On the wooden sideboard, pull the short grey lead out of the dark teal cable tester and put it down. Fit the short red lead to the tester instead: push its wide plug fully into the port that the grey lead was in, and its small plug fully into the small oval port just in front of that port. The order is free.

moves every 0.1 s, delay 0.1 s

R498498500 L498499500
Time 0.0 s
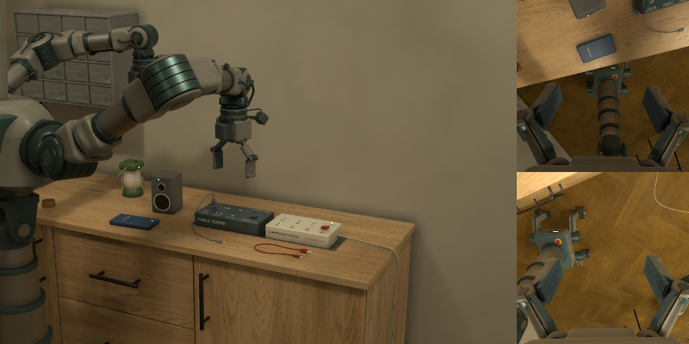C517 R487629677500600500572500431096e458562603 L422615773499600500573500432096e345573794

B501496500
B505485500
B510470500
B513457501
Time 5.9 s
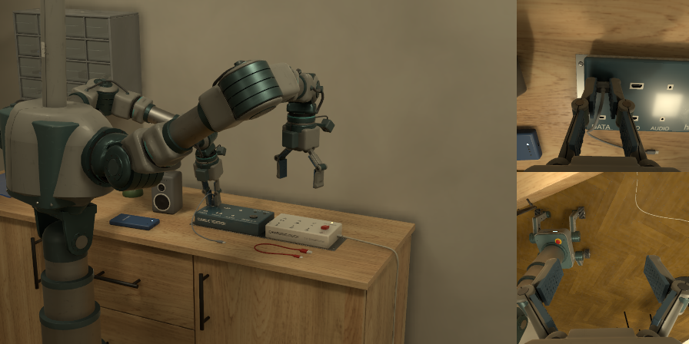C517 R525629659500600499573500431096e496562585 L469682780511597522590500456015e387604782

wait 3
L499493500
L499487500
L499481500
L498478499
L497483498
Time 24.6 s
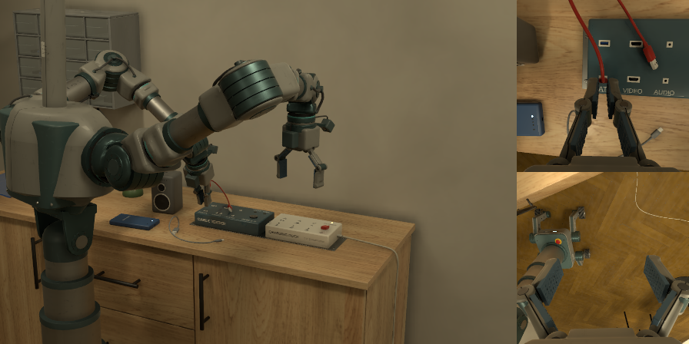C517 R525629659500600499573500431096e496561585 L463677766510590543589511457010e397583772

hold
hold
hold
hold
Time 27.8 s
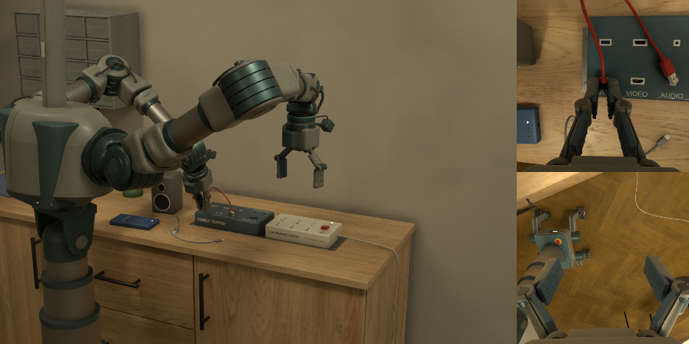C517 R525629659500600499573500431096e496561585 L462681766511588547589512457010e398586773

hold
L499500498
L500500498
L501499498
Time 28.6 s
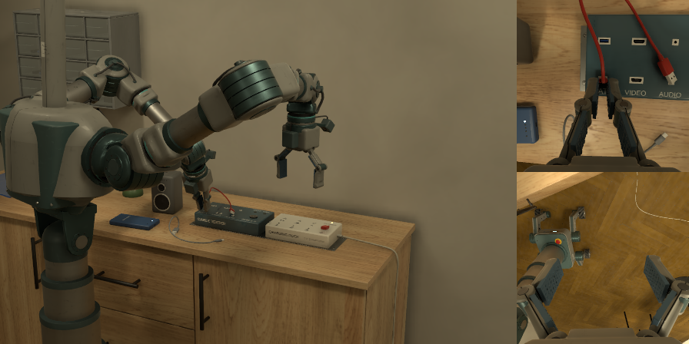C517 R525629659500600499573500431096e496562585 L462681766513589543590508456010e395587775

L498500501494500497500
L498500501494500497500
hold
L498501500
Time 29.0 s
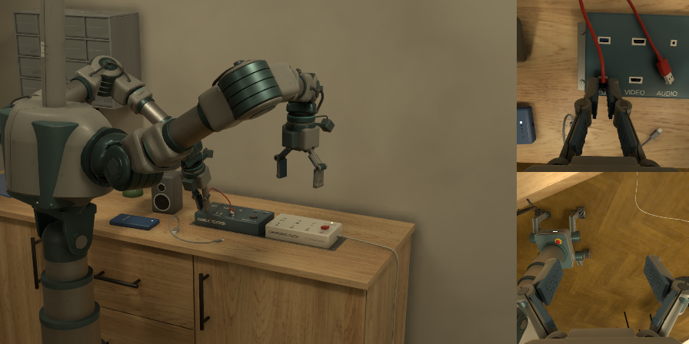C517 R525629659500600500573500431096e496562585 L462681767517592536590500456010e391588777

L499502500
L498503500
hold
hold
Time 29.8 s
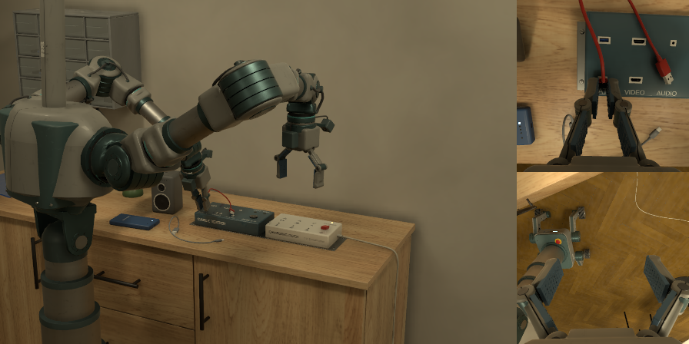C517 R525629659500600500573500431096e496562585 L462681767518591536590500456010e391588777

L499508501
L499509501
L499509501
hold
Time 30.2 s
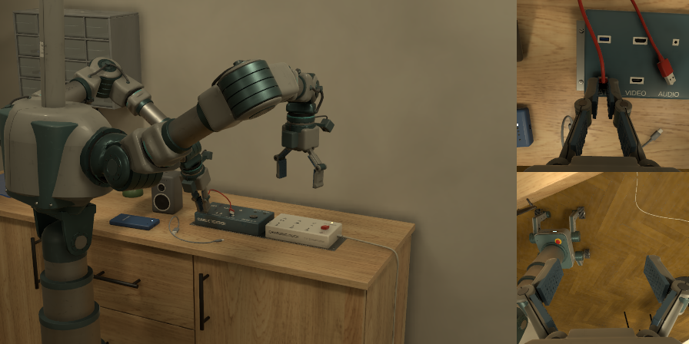C517 R525629659500600500573500431096e496561585 L462682767518591537590500456010e391589777

hold
hold
hold
L499504500
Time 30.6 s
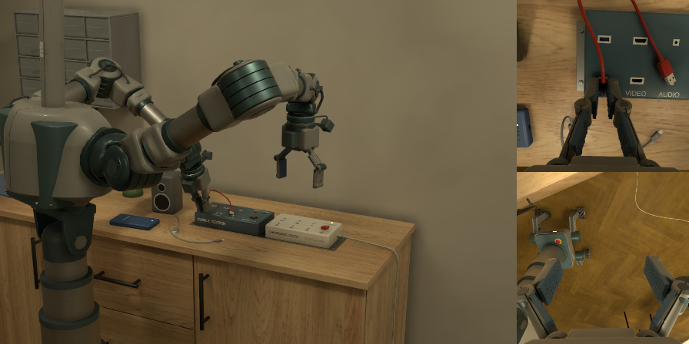C517 R525629659500600500573500431096e496561585 L462682767518591537590500456010e392589777

L499501500
L499499500
L499498500
L498497500
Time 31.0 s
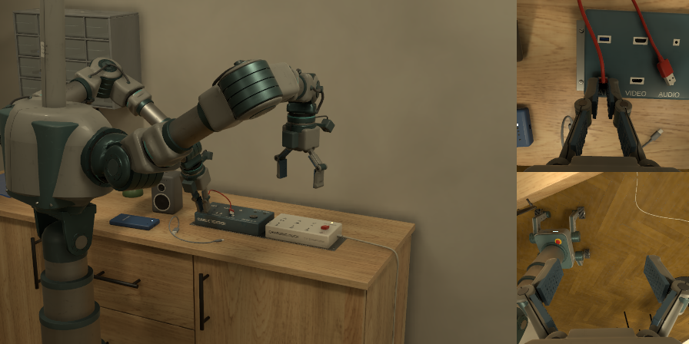C517 R525629659500600499573500431096e496562585 L462682767517592536590500456010e391589777

hold
hold
L499498500
L499498500500499500515
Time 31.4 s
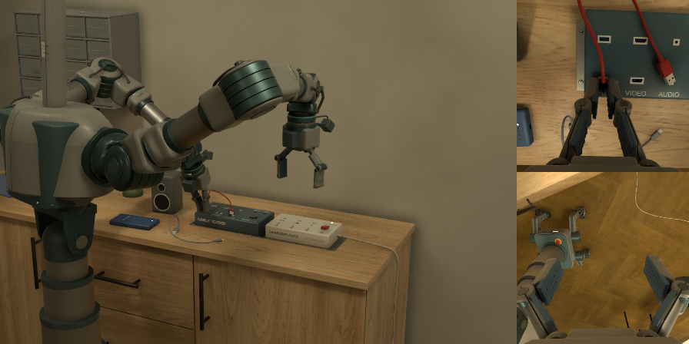C517 R525629659500600499573500431096e496562585 L462682767517592535590500456010e391589778

hold
hold
hold
hold
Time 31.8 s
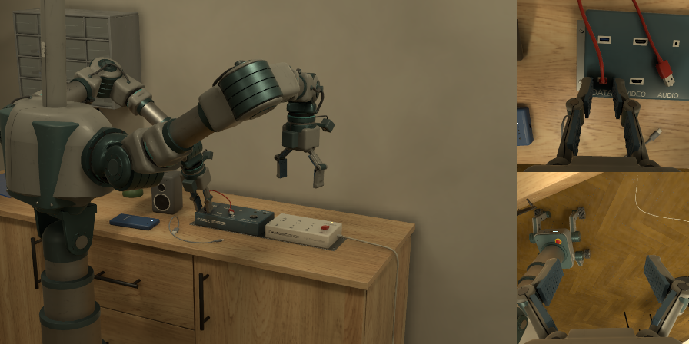C517 R525629659500600499573500431096e496562585 L462682767517592535590500457025e391589777

hold
L498498500
L497493498
L497485495
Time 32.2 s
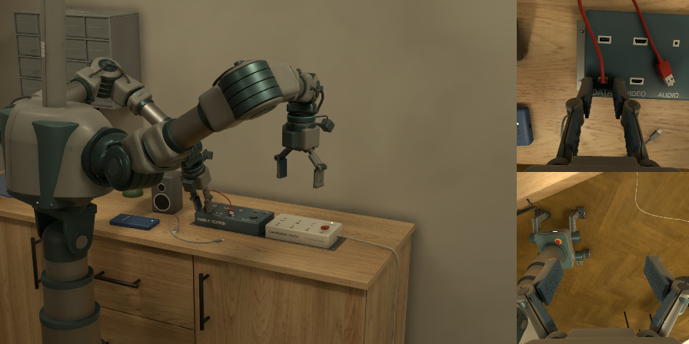C517 R525629659500600499573500431096e496562585 L462682767517592536590500457025e391588777

L496474492
L497467491498499500500
L503475493493494501500
L509487496489490503500
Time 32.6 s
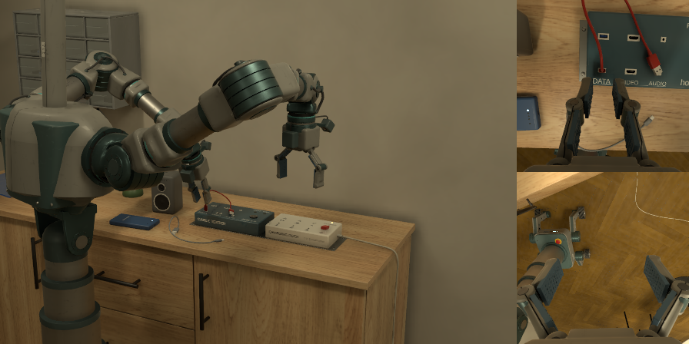C517 R525629659500600499573500431096e496561585 L461671764516593534591499458025e388583777

L514496499487489503500
L515499500486489503503
L515500501486489503500
L514500500487489502500
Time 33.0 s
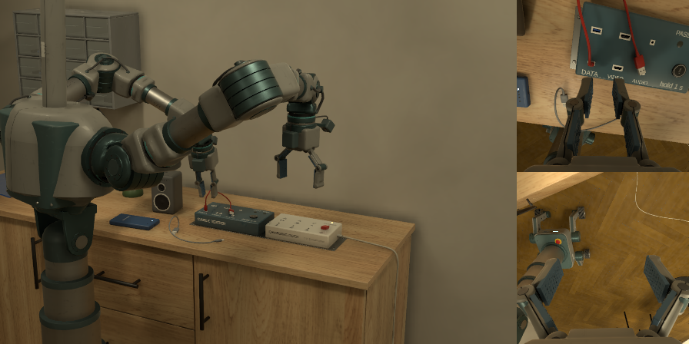C517 R525629659500600499573500431096e496562585 L468670763507598517597498474028e392588777

L514500500487488502500
L515500501487488502500
L515503502487489502500
L515506503487490502500
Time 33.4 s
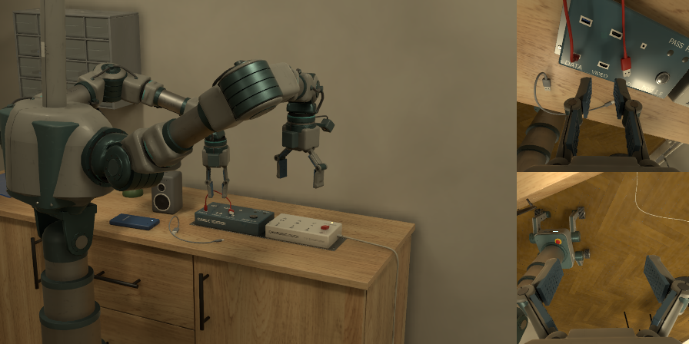C517 R525629659500600499573500431096e496562585 L475670763501600498600499492028e397595775

L514509505488490501500
L513510506491491500500
L509508505494494499500
L505505503496496499500
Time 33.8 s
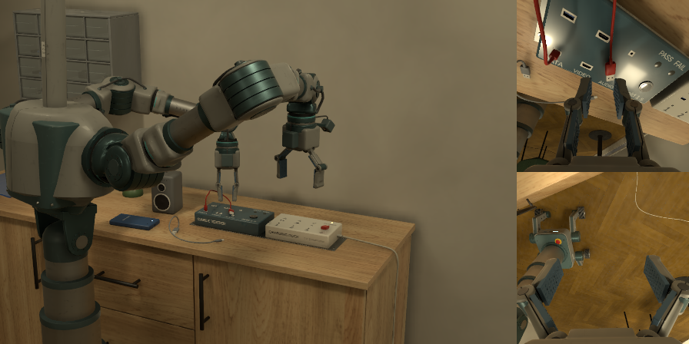C517 R525629659500600499573500431096e496562585 L481674765500598482600501506028e402603773

L502502501498498499500
hold
hold
hold
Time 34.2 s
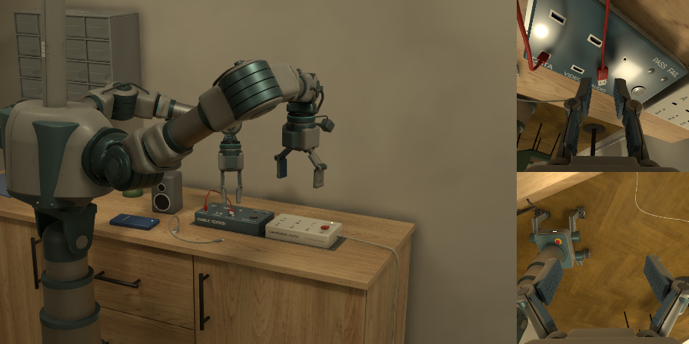C517 R525629659500600499573500431096e496561585 L483676766502598479600500508028e403605773

L498504500
L498509500
L498511500
L498509500
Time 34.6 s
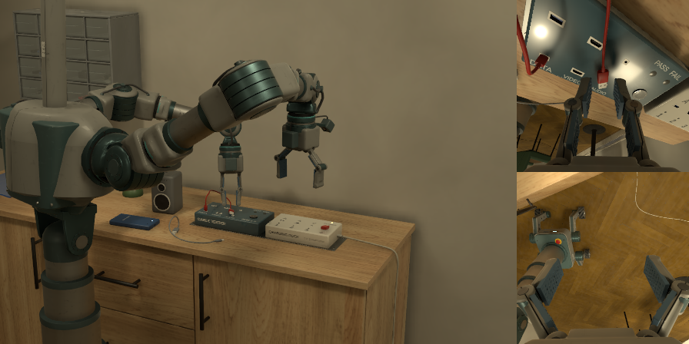C517 R525629659500600499573500431096e496562585 L483679766502598479600500508028e403607773

L498507500500501500500
L498506499
hold
hold
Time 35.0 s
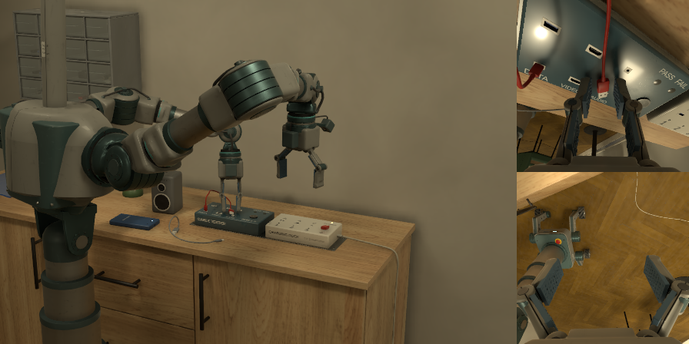C517 R525629659500600499573500431096e496562585 L482682766501598479600500507028e403608772

L499498500500500499472
hold
hold
hold
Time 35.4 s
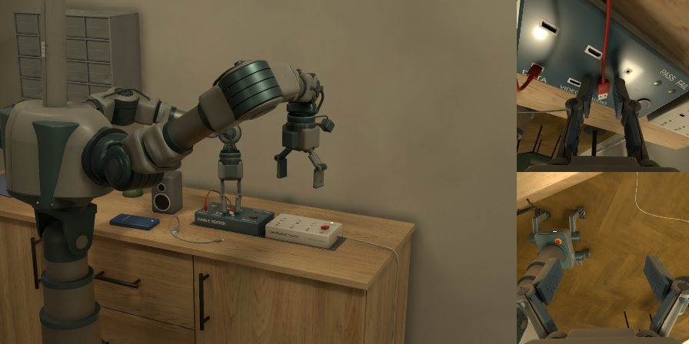C517 R525629659500600499573500431096e496562585 L483682766502598479600500507015e403608773

hold
hold
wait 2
L498494497502502500500e504494497
L497491493504504500500
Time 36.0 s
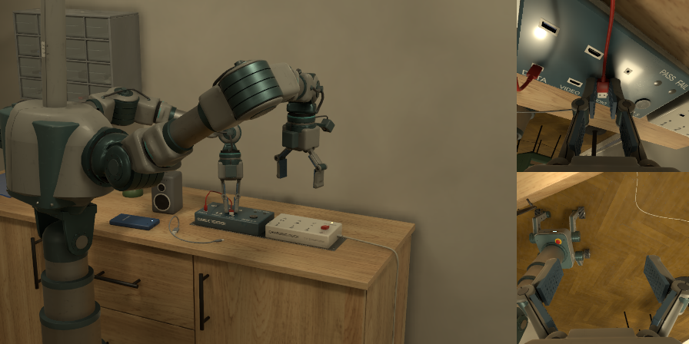C517 R525629659500600499573500431096e496562585 L482682766502598479600500507015e403607772

L493492490507507501500
L490496488510509502500
L488499487513511503500
L487499486514512504500
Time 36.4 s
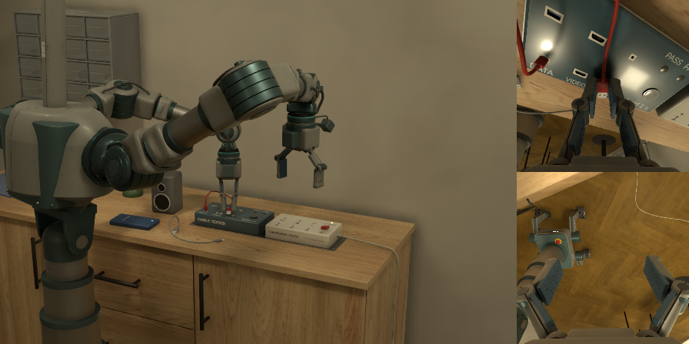C517 R525629659500600499573500431096e496562585 L480680761499600492600501496015e404601772

L486499486514512504500
L486500485514512504500
L487500486513511503500
L489499489512509503500
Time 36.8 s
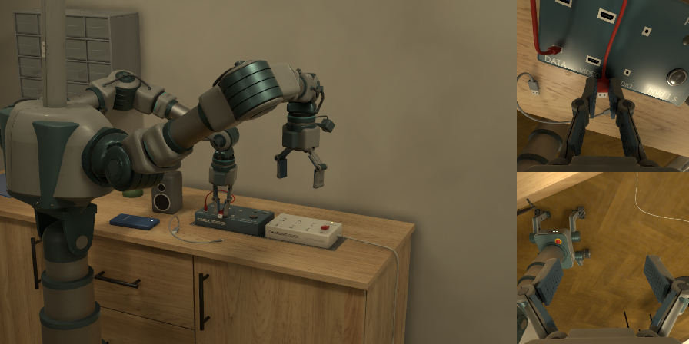C517 R525629659500600499573500431096e496562585 L474681754494599516597510477015e406594768

L492500492509506502500
L495501495507503501500
L496503497506502500500
L497503498506501500500
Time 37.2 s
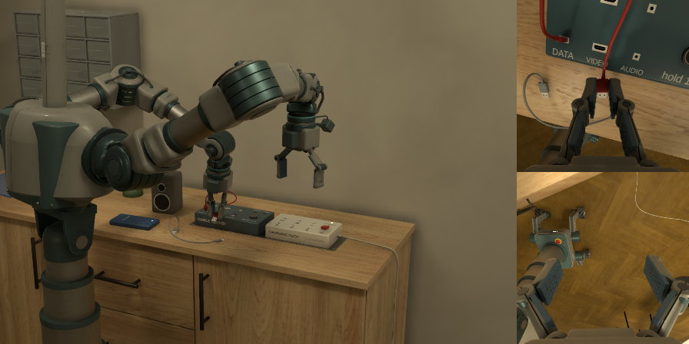C517 R525629659500600499573500431096e496561585 L472682752493596527595514473015e409592765

L497503498506501500500
L498503498507501499500
L498503498507500499500
L498503499506500499500e511500489
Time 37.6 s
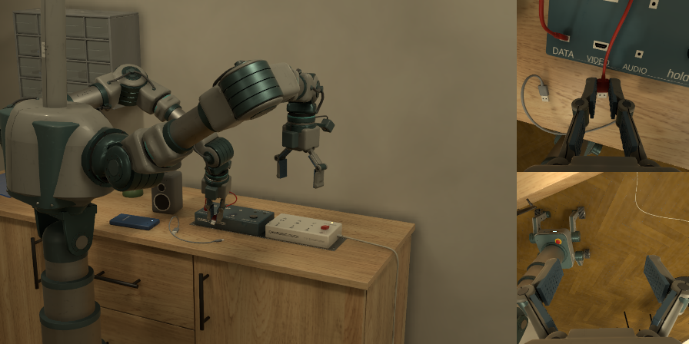C517 R525629659500600499573500431096e496561585 L471684751495593538595516473015e412591762

L498504499506500499500
L498503498506501499500
L497503498506501500500
L498502499505500500513
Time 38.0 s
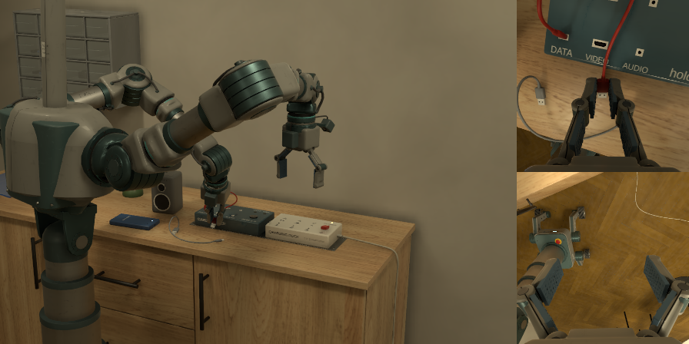C517 R525629659500600499573500431096e496561585 L471686751496589545595518474015e415591758

L498501499503500500500
hold
hold
hold
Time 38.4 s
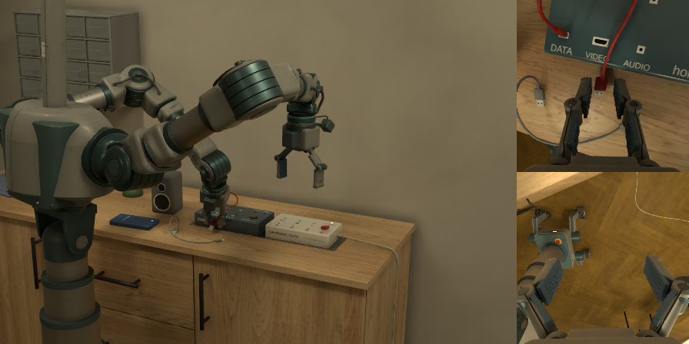C517 R525629659500600499573500431096e496561585 L471687751496588548595519474028e416591757

hold
hold
L499496499497499501500
L499494497494498502500
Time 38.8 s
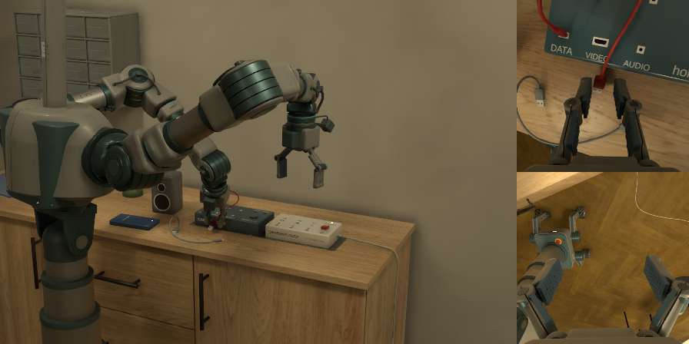C517 R525629659500600499573500431096e496561585 L471687750495588548595519474028e416591757

L498492495491497503500
L498490495488496504500
L500491498486496504500
L501493502484495505500
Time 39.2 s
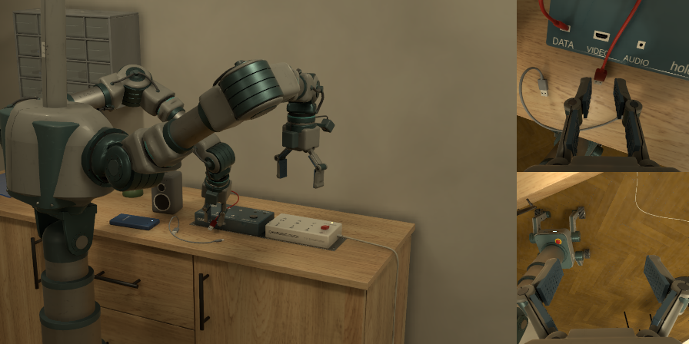C517 R525629659500600499573500431096e496561585 L471683749488594531595520476028e413592761

L501494504483495505500
L501494504483495505500
L501494503483495505500
L501495503483495506500
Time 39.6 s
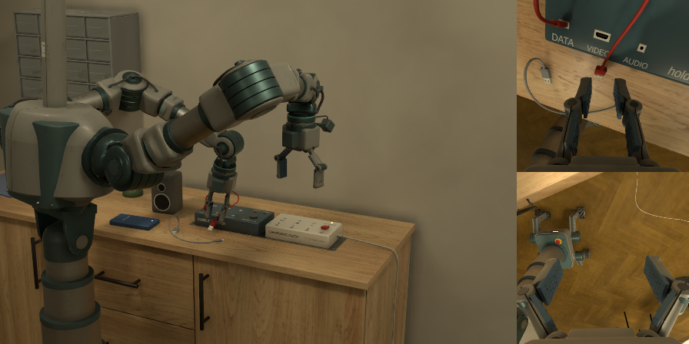C517 R525629659500600499573500431096e496561585 L472681750479597509595522478028e410598765

L501495503483495506500
L501494503483494505500
L501494504483494505500
L501494504484495505500
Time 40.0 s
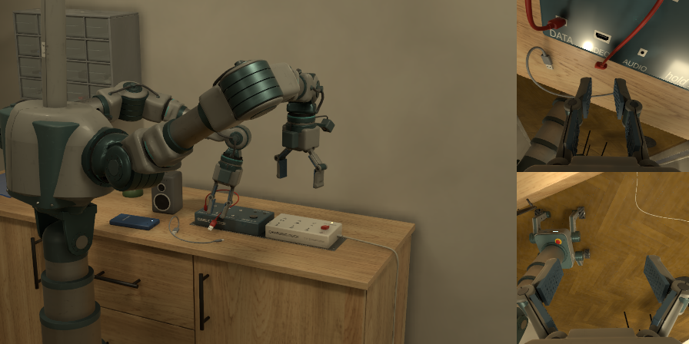C517 R525629659500600499573500431096e496561585 L473679752471594482595525480028e411606765

L501495503485496505500
L500495502487496504500
L500496501491497503500
L499497500495498502500
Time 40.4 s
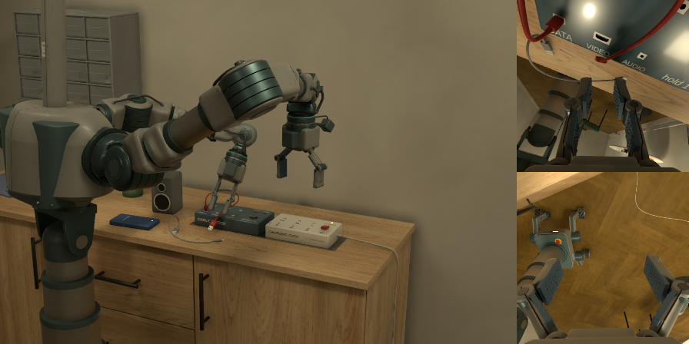C517 R525629659500600499573500431096e496561585 L475677753467586460594527480028e415613762

L498498499
hold
hold
L497500500500503499500
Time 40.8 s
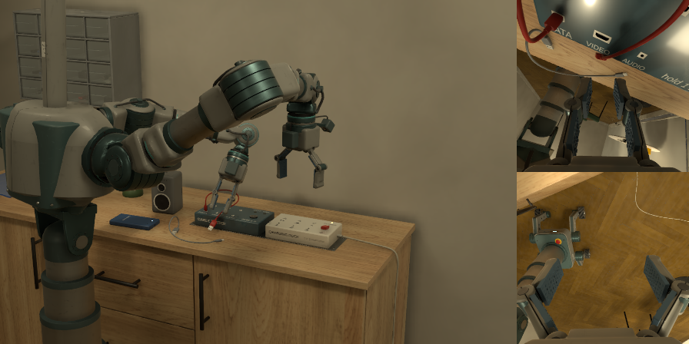C517 R525629659500600499573500431096e496561585 L475677753466584458594528480028e415614761

L496502500501506499500
L495505499502509498500
L494507499503512497497
L493507499503513497500
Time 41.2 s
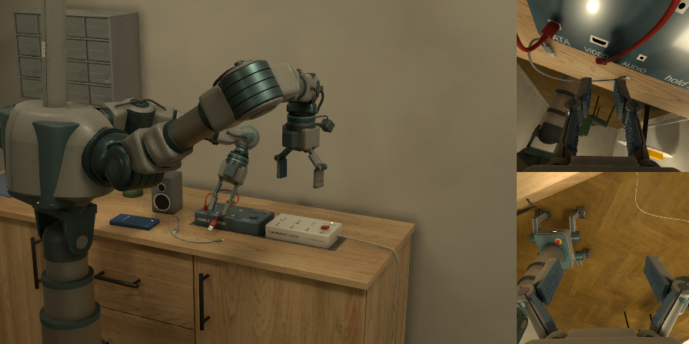C517 R525629659500600499573500431096e496561585 L474680753463586464591526469026e415614761

L493507499503512497500
L493508500502509498500
L494508500501506499500
L495509500
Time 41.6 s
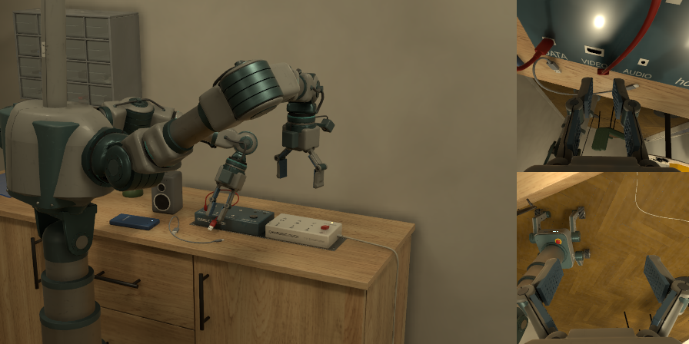C517 R525629659500600499573500431096e496561585 L471684753461588472587525457025e415614762

L496508499500501499500
L496505499
L497500500
hold
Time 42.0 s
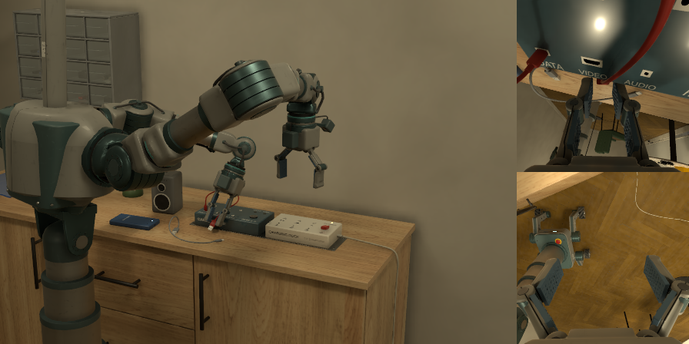C517 R525629659500600499573500431096e496561585 L471687753462588472587524456025e414615762

L499498500500500500475
hold
hold
hold
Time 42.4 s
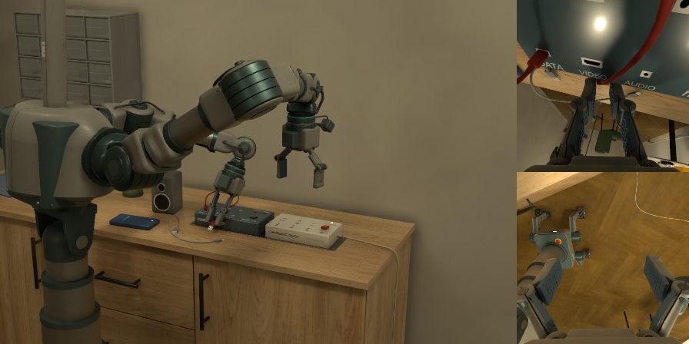C517 R525629659500600499573500431096e496561585 L471686753462588472587524456015e414615762

hold
hold
L498491501501496499500
L498481503503491499500
L498471505504485498500e491477511
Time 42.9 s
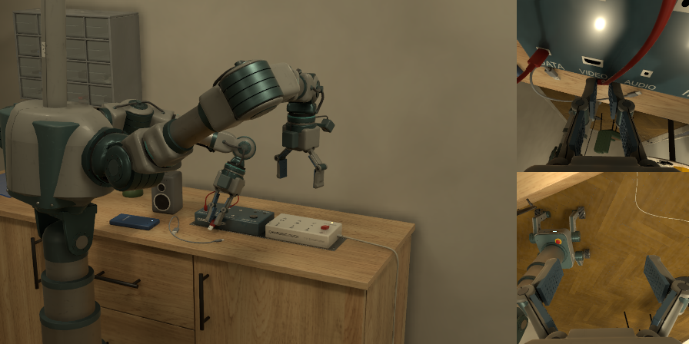C517 R525629659500600499573500431096e496561585 L471684753463589472588524460015e412612764

L498466506504481498500e487473512
L499467508505478498500e487478512
L499475509506477500500
L498485510507474501500
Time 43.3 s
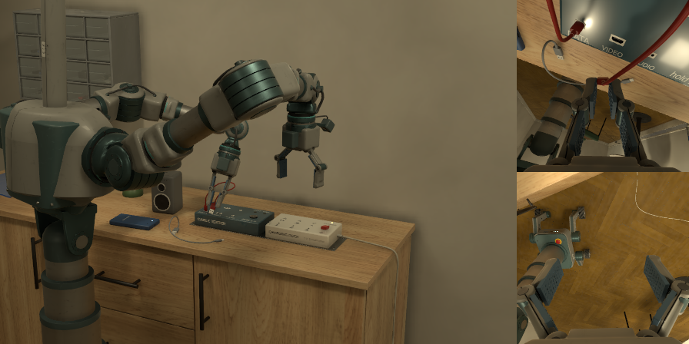C517 R525629659500600499573500431096e496562585 L471672756474592470596524489015e406602770

L498492511508472502500
L499495511508471503500
L499496512509471503500
L499495512509471503500
